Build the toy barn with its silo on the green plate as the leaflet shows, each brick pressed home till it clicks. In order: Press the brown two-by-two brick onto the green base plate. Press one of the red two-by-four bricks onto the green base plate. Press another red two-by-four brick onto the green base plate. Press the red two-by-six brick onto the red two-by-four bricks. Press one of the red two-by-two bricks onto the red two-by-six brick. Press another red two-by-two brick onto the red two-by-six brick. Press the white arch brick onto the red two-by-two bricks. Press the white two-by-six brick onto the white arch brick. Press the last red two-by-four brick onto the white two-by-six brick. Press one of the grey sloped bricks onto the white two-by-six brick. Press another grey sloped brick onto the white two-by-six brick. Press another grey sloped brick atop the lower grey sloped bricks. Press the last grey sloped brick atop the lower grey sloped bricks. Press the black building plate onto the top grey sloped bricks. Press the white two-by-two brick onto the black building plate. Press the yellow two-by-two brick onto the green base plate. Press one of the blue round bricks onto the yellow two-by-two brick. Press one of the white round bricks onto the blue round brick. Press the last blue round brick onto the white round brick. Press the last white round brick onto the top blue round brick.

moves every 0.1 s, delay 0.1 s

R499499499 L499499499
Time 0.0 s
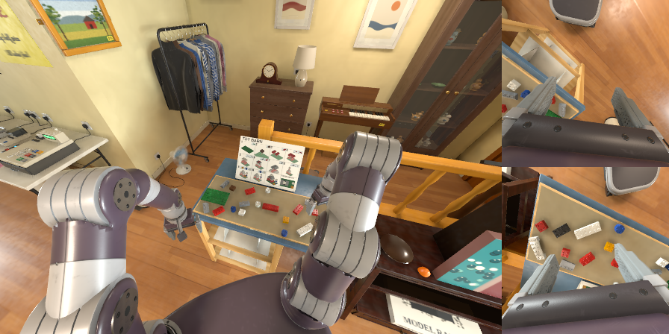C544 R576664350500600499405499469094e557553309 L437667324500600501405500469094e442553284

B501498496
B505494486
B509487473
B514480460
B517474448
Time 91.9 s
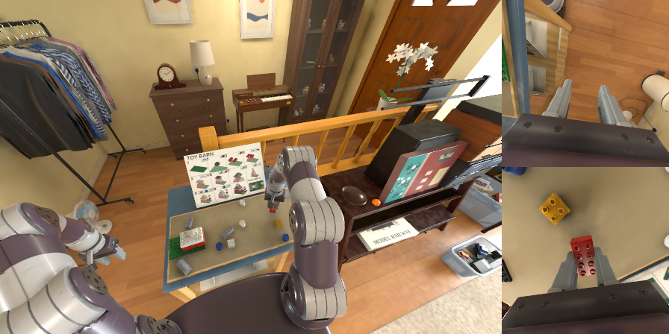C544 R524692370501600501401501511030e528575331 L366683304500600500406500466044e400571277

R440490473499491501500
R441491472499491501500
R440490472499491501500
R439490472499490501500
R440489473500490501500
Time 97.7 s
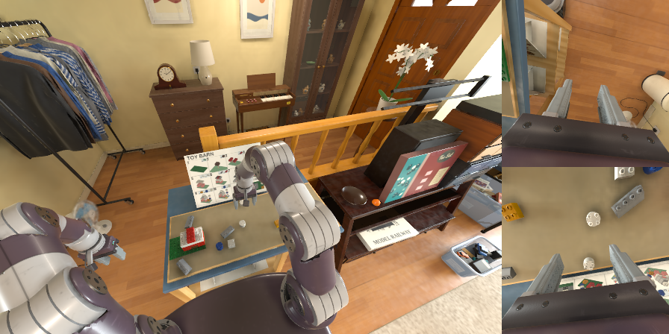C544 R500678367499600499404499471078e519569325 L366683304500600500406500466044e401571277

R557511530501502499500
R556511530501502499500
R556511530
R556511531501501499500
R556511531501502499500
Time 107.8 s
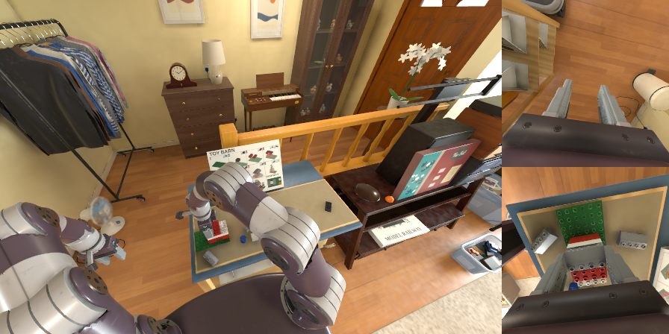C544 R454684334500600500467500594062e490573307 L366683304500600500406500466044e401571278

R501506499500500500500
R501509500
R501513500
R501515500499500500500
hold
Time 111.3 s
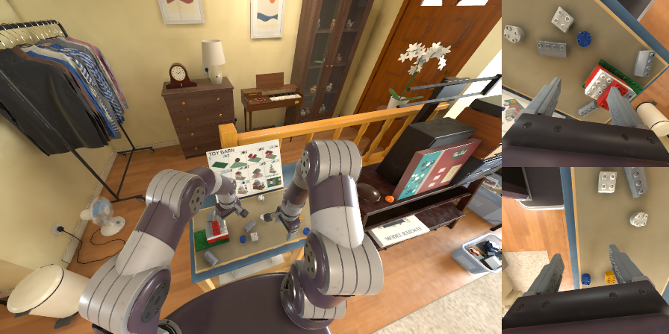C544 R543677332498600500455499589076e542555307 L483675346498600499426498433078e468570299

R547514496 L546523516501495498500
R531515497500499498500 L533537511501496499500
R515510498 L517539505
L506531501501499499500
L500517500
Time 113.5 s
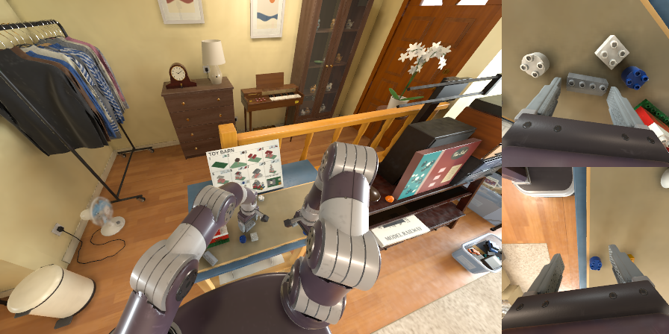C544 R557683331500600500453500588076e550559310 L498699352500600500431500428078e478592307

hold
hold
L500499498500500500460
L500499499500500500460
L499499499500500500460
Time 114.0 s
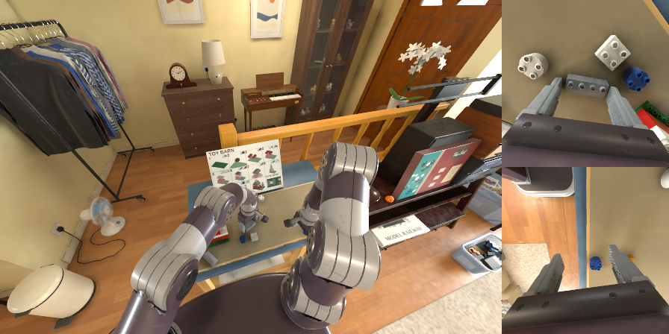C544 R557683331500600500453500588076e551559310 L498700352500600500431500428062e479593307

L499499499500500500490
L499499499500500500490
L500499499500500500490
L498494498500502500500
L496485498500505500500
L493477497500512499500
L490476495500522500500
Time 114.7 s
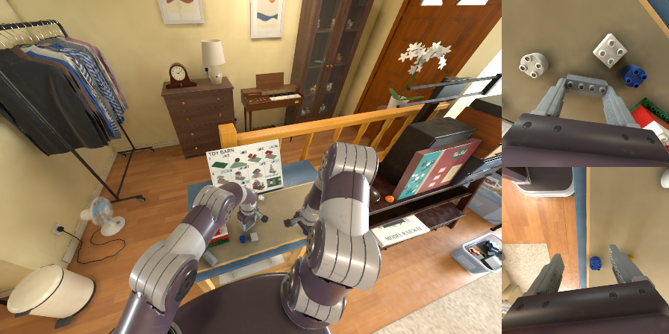C544 R557683331500600500453500588076e550559310 L497697352500600500428500430062e478591306

L488477494500529500500
L487479495499531500500
L487481495499532500500
L487483495500533500500
L487484495500533500500
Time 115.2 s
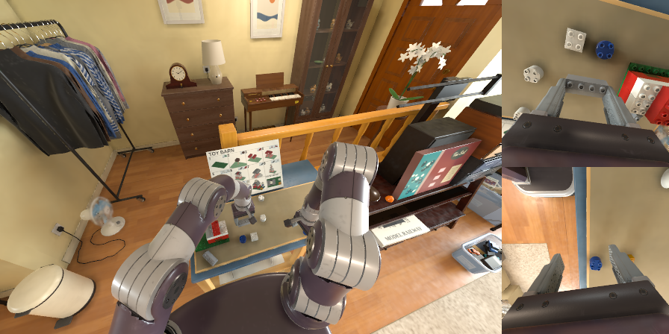C544 R557683331500600500453500588076e551559310 L492686350500600500404500473062e474580303

L487485495500532500500
L487486495499532500500
L487486495499533500500
L487485495500533500500
L486486494500532500500
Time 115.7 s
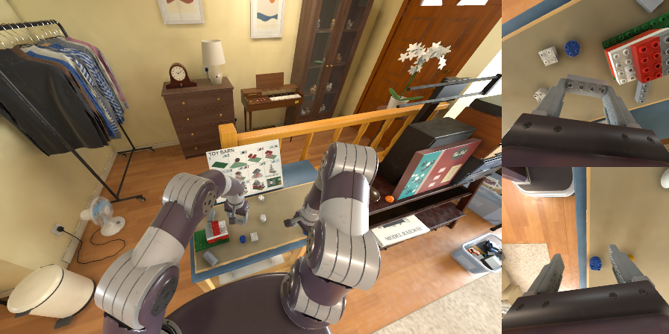C544 R557683332500600500453500588076e551559310 L485679347500600500405500532062e469573300

L485487493500532500500
L484487493500532500500
L481489493500533500500
L478493492500532500500
L478500492500528500500
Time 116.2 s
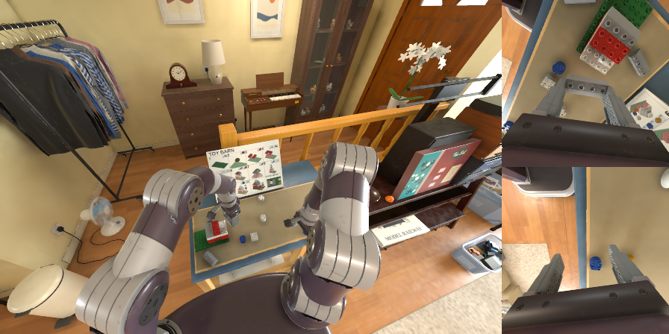C544 R557683332500600500453500588076e551559310 L476672344500600500444500583062e463565296

L480508492500521501500
L486511494500512501500
L493509497500505500500
L498505499
hold
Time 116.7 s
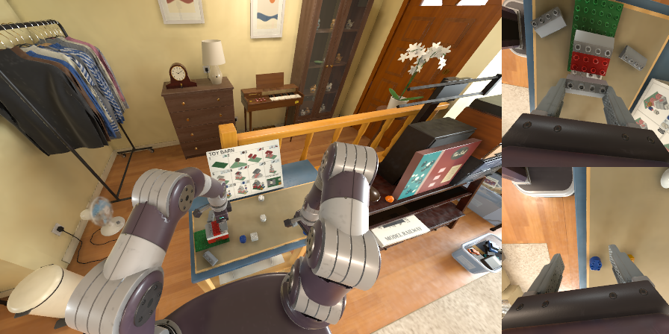C544 R557683332500600500453500588076e551559310 L469676342500600500467500594062e460566297

L500500499
hold
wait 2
L499501498
L499504498
L499508498
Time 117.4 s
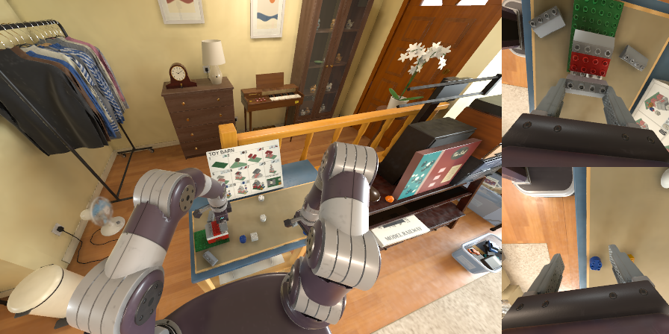C544 R557683332500600500453500588076e551559310 L469677342500600500467500594062e460567297

L499510499
L499510499
L498508499
L498507498
L499506498
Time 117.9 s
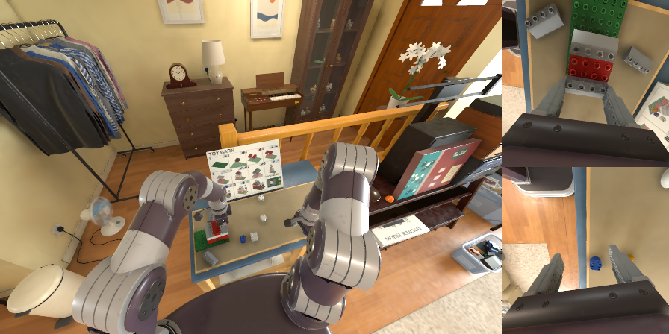C544 R557683332500600500453500588076e551559310 L469681342500600500467500594062e461570299

L499507499
L499509499501501500500
L499511498
L499513498
L499513498
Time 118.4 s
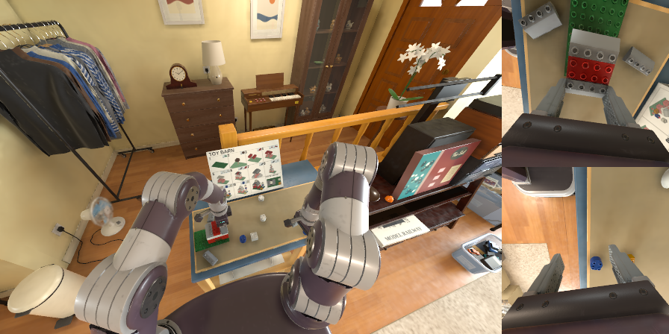C544 R557683332500600500453500588076e551559312 L469684343500600502467498594062e461572301

L499510498
L499505498
L499500498
L499499498
hold
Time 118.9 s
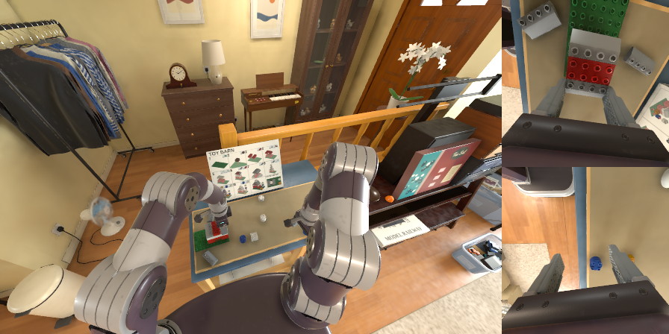C544 R557683332500600500453500588076e551559310 L469684341500600501468499595062e461571299

hold
L500498499499500500514
L500497499
L500494499
L499490499
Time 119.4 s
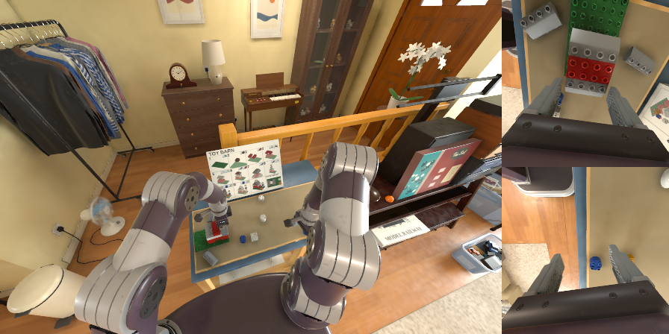C544 R557683332500600500453500588076e551559310 L469683342500600500468500595076e461571300

L498477500
L494466504500502500500
L483463517500507500500
L472471531500511500500
L464494540500514500500
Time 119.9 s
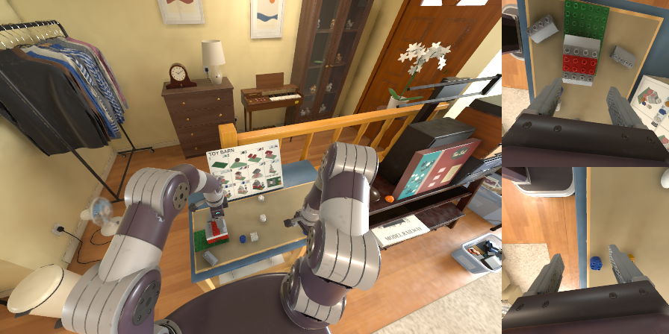C544 R557683332500600500453500588076e551559311 L464670347500600501474499597076e458565296

L462519541500516500500
L468540533500515500500
L476550524500513500500
L486547513501509500500
L493537506501506501500
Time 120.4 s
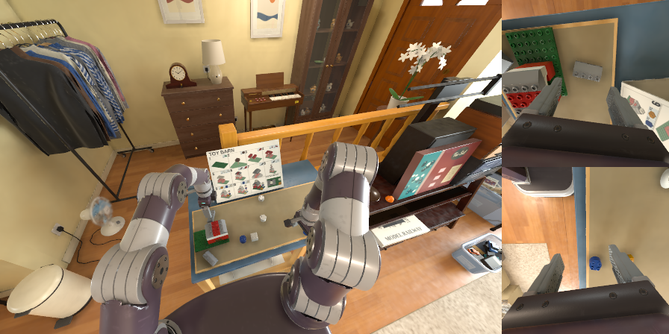C544 R557683331500600500453500588076e551559310 L449686363501600499500501600076e449584310

L497520502
hold
hold
L500500498501500500500
hold
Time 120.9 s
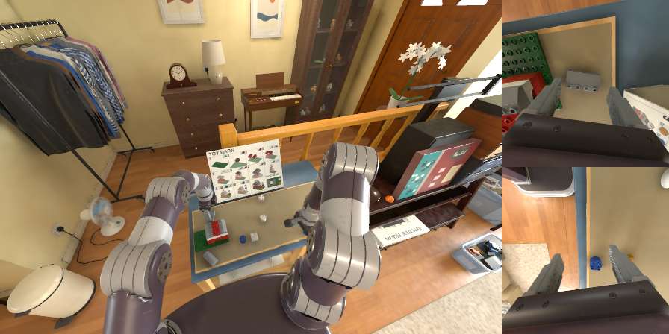C544 R557683331500600500453500588076e551559310 L448692364500600499502501600076e448588312

hold
L499499499500491500495
L499499499500481500500
L499499499500473500500
L500499499500468500500
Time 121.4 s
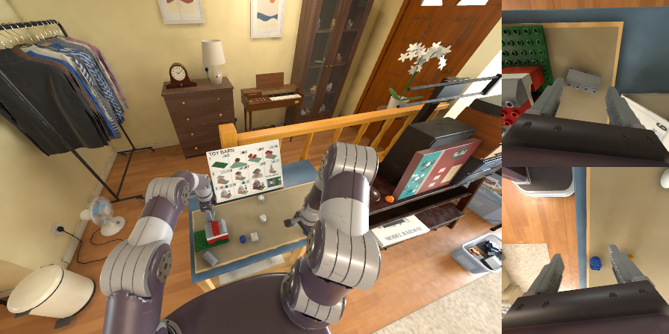C544 R557683331500600500453500588076e551559310 L448692364500600500484500599071e448588312

L500499499501465500500
L500499498501464500500
L499499498500465500500
L499499499500465500500
L500499499500465500500
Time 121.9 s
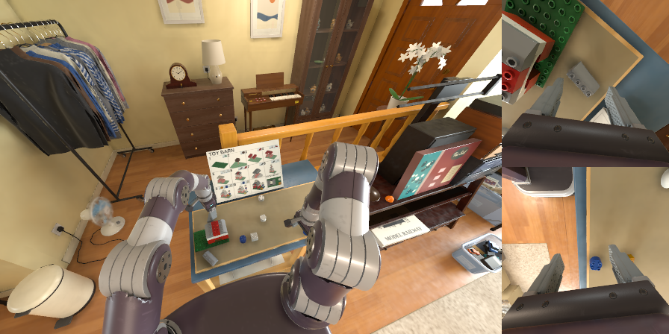C544 R557683331500600500453500588076e551559310 L448692364500600500424500565071e448588312

L500499498500465500500
L500499498500464500500
L499499498500464500500
L499499499500464500500
L499499499500465500500
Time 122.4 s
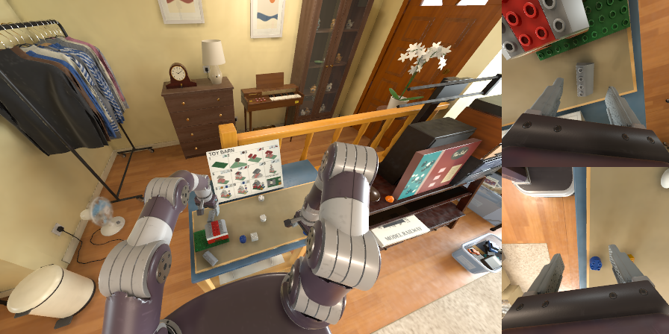C544 R557683331500600500453500588076e551559310 L448692364500600500400500507071e448588312

L500499499500465500500
L500499498500464500500
L500499498500464500500
L500499498500465500500
L499499499500465500500
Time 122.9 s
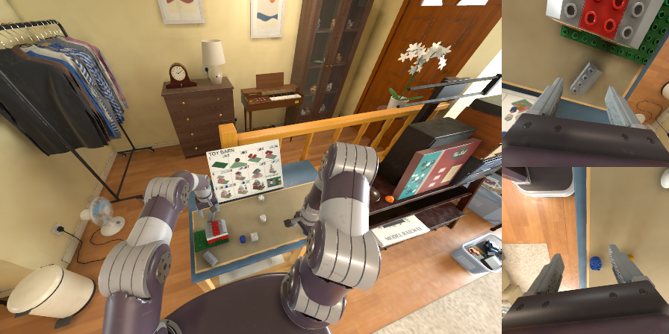C544 R557683331500600500453500588076e551559310 L448692363500600500416500445071e448588312

L499499499500465501500
L499500499500465501500
L500499498500464500500
L500499498500464500500
L500499498500466500500
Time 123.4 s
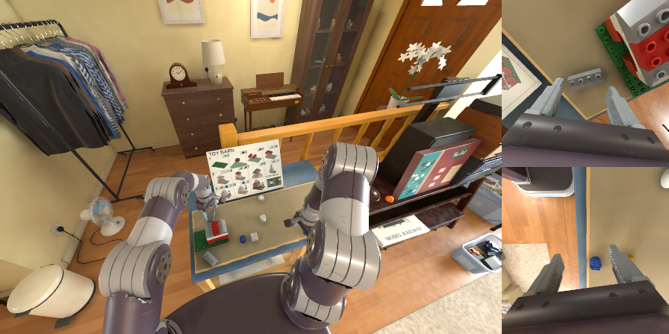C544 R557683331500600500453500588076e551559310 L448692363500600500467500406071e448588312

L500499498500471500500
L499499499501478500500
L499499499501488500500
L499499499500496500500
hold
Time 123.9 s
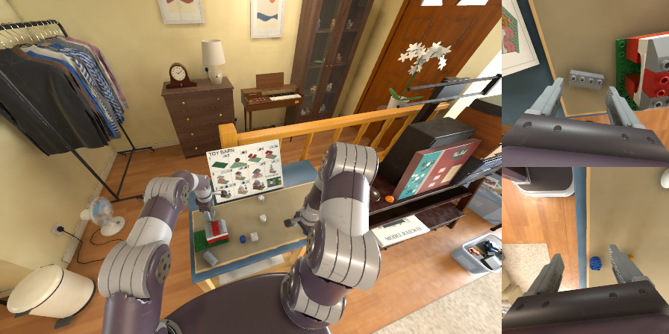C544 R557683331500600500453500588076e551559310 L448692363500600500499500400071e448587312

L500500499
hold
hold
L500499498
hold
hold
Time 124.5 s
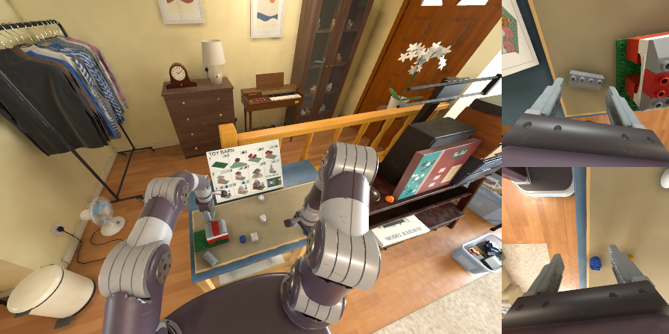C544 R557683331500600500453500588076e551559310 L448692363500600500499500400071e448588312

hold
L499505499500499500500
L498512499500498500500
L498516499
L499516499
L499512499
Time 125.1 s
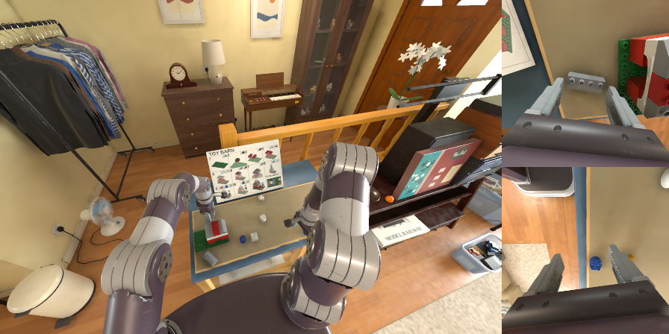C544 R557683331500600500453500588076e551559310 L448697363500600500501500400071e448592313

L500507498
L500502499
hold
hold
hold
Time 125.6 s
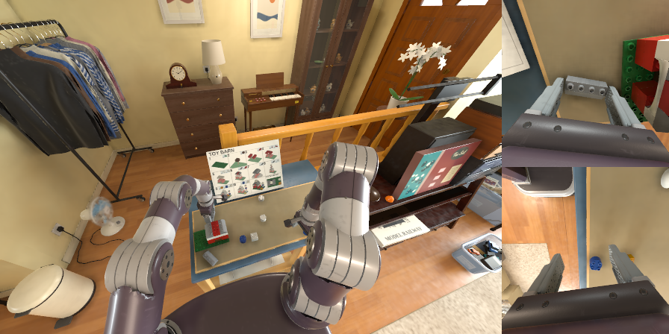C544 R557683331500600500453500588076e551559310 L448700363500600500500500400071e448594314

L499499499500500500460
L499499499500500500460
L499499499500500500490
L500499499501500500490
L500499499501500500490
hold
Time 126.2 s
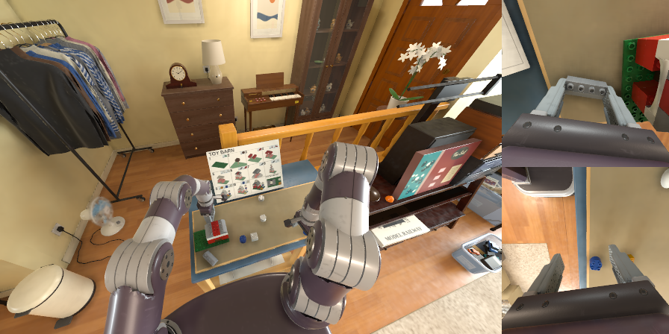C544 R557683331500600500453500588076e551559310 L448700363500600500500500400062e448593313

L499492499
L499481499
L500466497500498500500
L501453495499493500500
L504447487499489500500
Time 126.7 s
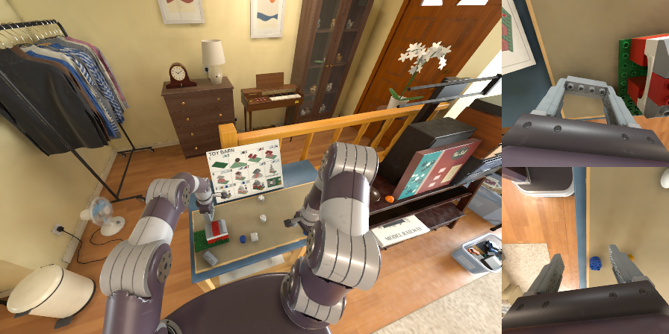C544 R557683331500600500453500588076e551559310 L448693363500600501502501400062e448588311

L508449476499486500500
L513461463499485500500
L517475452499486500500
L517492450499488500500
L513506459499492500500
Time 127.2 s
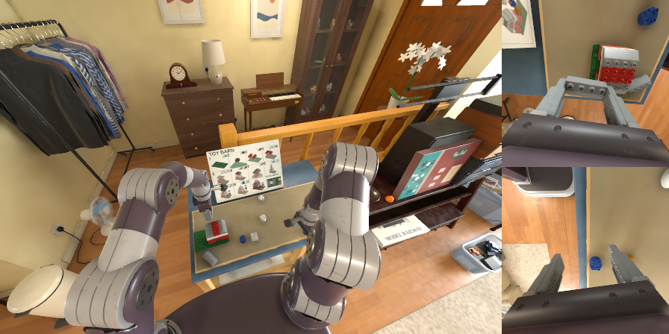C544 R557683331500600500453500588076e551559310 L453671349500600501524501403062e451566298

L508512474499496500500
L503511488
L501506496
hold
hold
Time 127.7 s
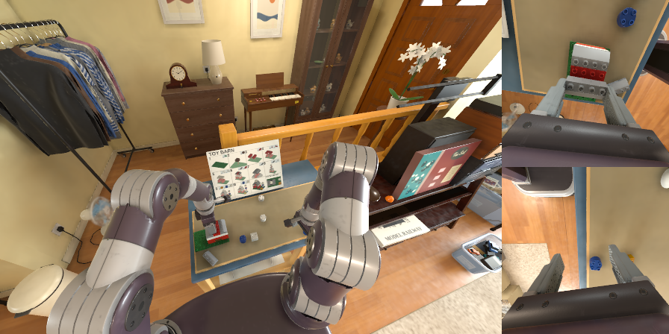C544 R557683332500600500453500588076e551559310 L457675338499600500532500405062e454564294

hold
hold
hold
hold
L498501499500499499500
L496503498
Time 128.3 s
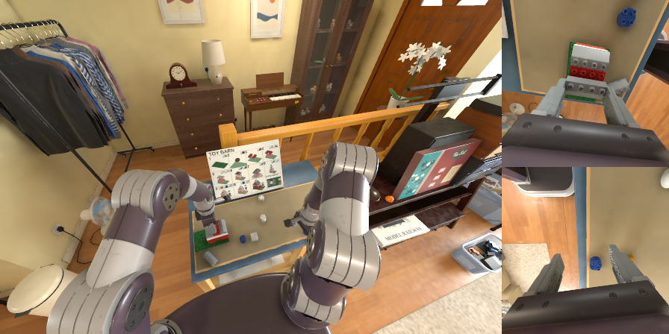C544 R557683332500600500453500588076e551559310 L458675338499600500532500405062e454564294

L497504498
L499504498
L500505499
L499505499
L499507499
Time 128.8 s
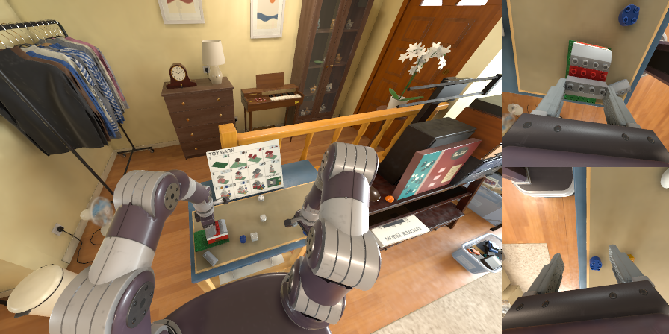C544 R557683332500600500453500588076e551559310 L457678337500600500532500405062e453566296

L499508499
L499511499
L499514499
L499511499499500499500
hold
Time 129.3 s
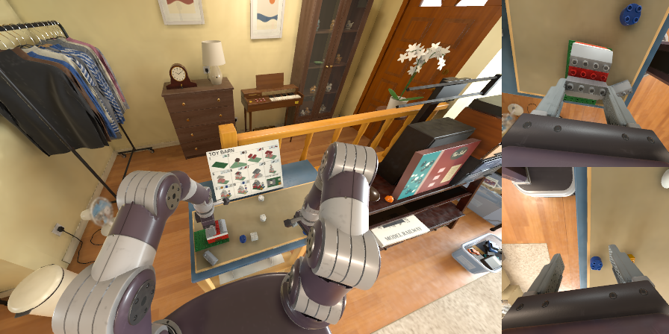C544 R557683332500600500453500588076e551559312 L456680338500600501532501405062e453567297

L499506499
L499501499
L499500499
hold
hold
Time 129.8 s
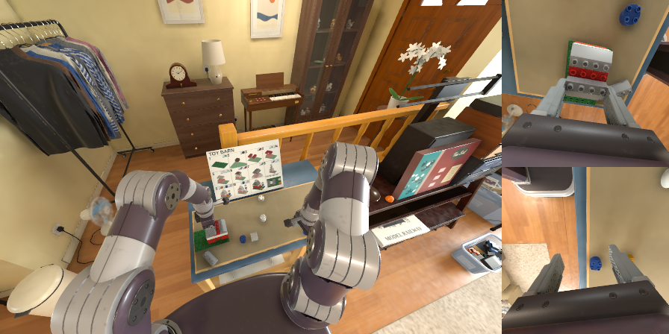C544 R557683332500600500453500588076e551559310 L457679337501600500532500405062e453566296

R486498496500499500495 L499499498500500500514
R471498493500498500500 L499498499
R454499490500497500500 L499495499
R443499488501496500500 L499490499
R436499486500494501500 L494480498
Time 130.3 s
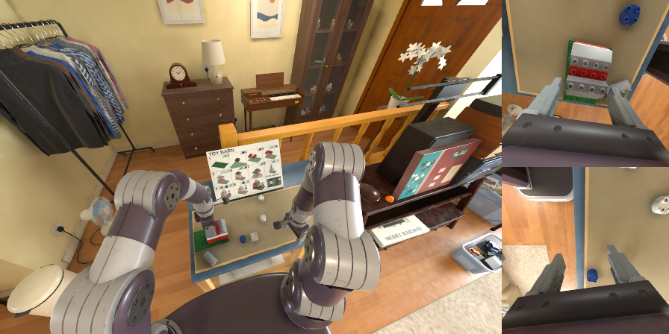C544 R543683329500600500451500587071e544558310 L457678337501600500532500405076e453566296

R436500486500493501500 L486473496500501500500
R435502485500493501500 L470474493500502500500
R434503486500493502500 L454482490500504500500
R433504485500493502500 L444491486500506500500
R434505485500493502500 L442499481500506500500
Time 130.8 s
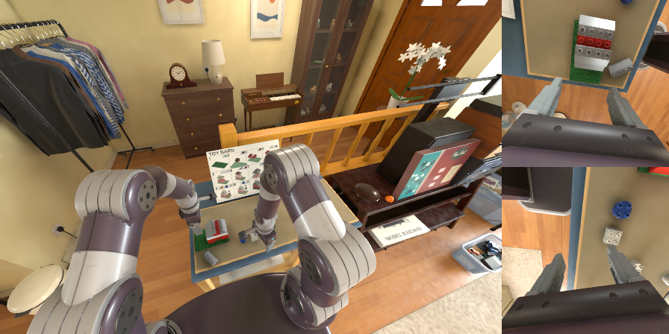C544 R511684322501600500441500580071e521558307 L442667335501600500528500404076e447558289

R435505485499493501500 L446505473499507501500
R435505485499492502500 L451508466499507501500
R436505485499493502500 L456510460500507501500
R436506485500494502500 L459512456500507501500
R437507486500494502500 L462513454500507501500
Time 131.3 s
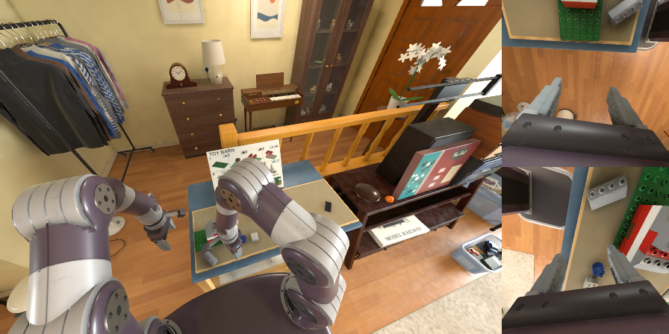C544 R476688314501600501430501572071e497565299 L415672316501600500515500401076e430557281

R440508487499495502500 L463514453500507501500
R454511490499497501500 L464515455500506501500
R470513493500498502500 L467515459499505502500
R485510496500499502500 L475517467499504502500
R496503498 L485516479
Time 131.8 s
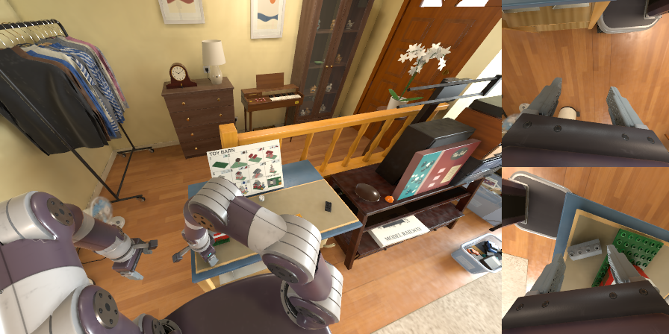C544 R456693310501600500426500568071e486573296 L399679296501600501505501400076e420558274

L493510489
hold
hold
L501500499
hold
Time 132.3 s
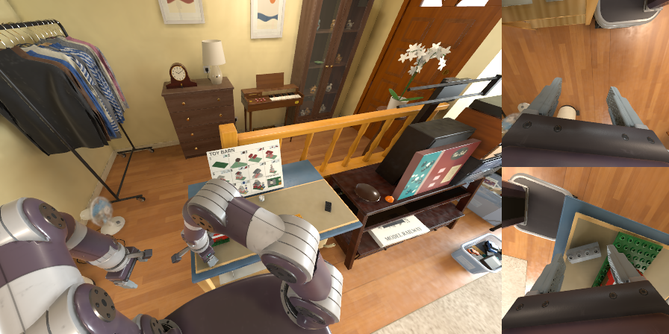C544 R455694309500600500426500568071e485574296 L395683292500600500504500400076e415561273

hold
R501500500 L501499500
R502500500 L502499500
hold
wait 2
R502499500500492500500
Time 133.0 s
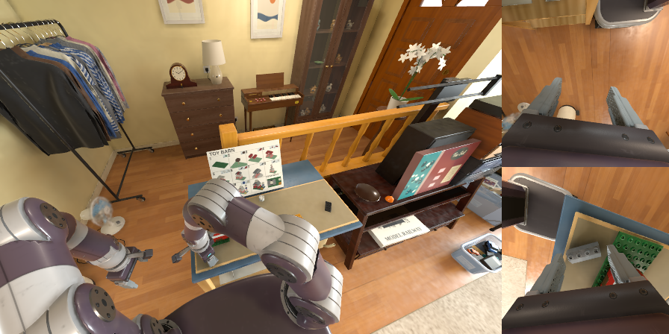C544 R456694310500600500426500568071e485574296 L395683292500600500504500400076e415561273

R502499500500483500500 L501499500
R502499500500474500500
R503499500500469500500
R503499501500467500500
R502499501501466500500
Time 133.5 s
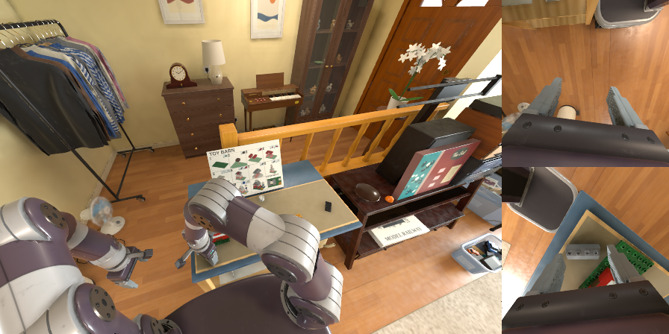C544 R456694310500600500406500534071e485574296 L395683292500600500504500400076e415561274

R502499500501466500500
R503499500500466500500
R503499500500467500500
R502499500500467500500
R502499500501466500500
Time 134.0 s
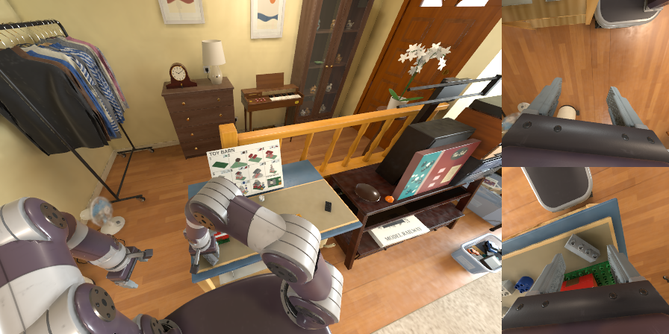C544 R457694310500600500404500473071e486573296 L395683292500600500504500400076e415561274

R502499501501466500500
R502499500500466500500
R502499500500467499500
R502499500501467500500
R502499500501466500500
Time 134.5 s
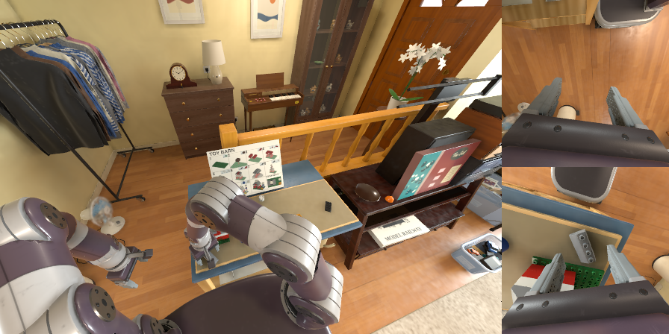C544 R457693311500600500432500427071e486573297 L395683292500600500504500400076e415561274

R503499500500466500500
R502499500500466500500
R502499500500467500500
R502499500501466500500
R502499501501466500500
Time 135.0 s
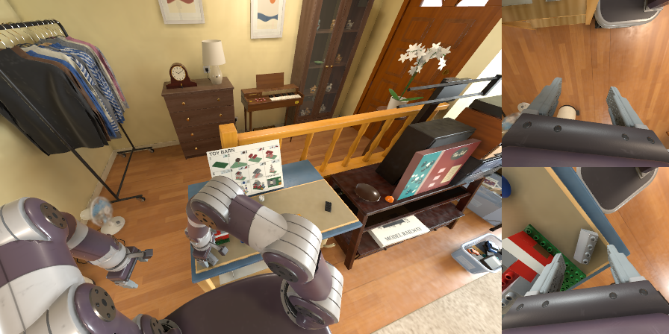C544 R458693311500600500487500401071e486573297 L395683292500600500504500400076e415561274

R502499500501466500500
R503499500500466500500
R503499500500466499500
R502499501500466500500
R502499501501468500500
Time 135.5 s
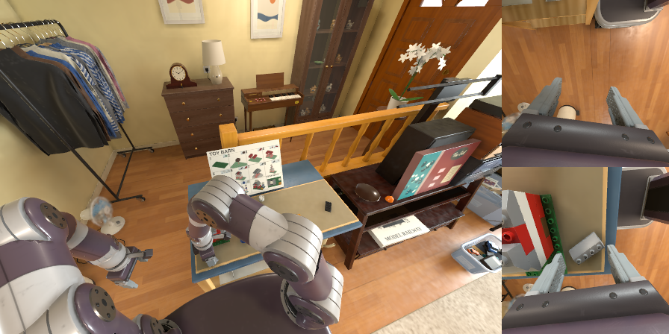C544 R459693311500600500547500412071e487573297 L395683292500600500504500400076e415561274

R503499500501473500500
R503499500500479500500
R502499500500489500500
R501500500500496500500
hold
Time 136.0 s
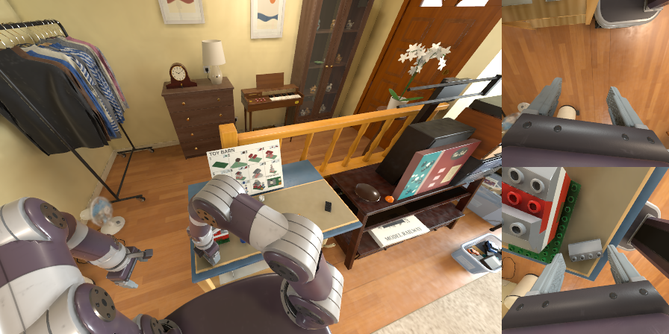C544 R459693312500600500580500440071e487573298 L395683292500600500504500400076e415561274

hold
R500505498500501500500
R499511498
R500515498500501500500
R500516499
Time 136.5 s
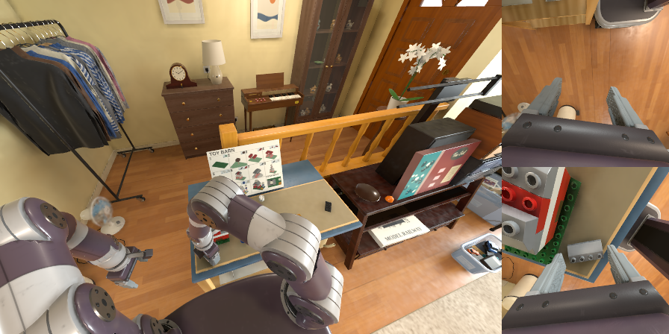C544 R459696312500600500580499440071e485576298 L395683292500600500504500400076e415562274

R501512499
R502507499
hold
hold
hold
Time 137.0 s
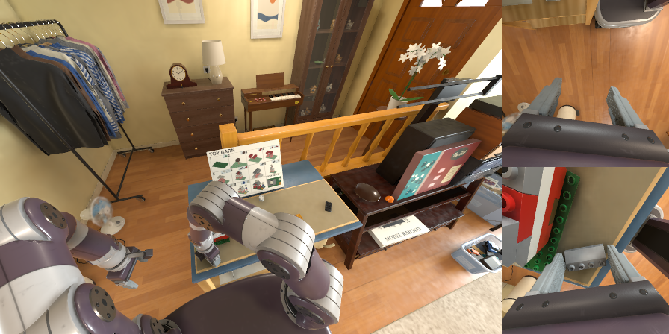C544 R459701311500600500579499439071e483579299 L395683292500600500504500400076e415561274

R501500499500500501460
R501500499500500501460
R501499500500500500460
R501499500501500500490
R501499500501500500490
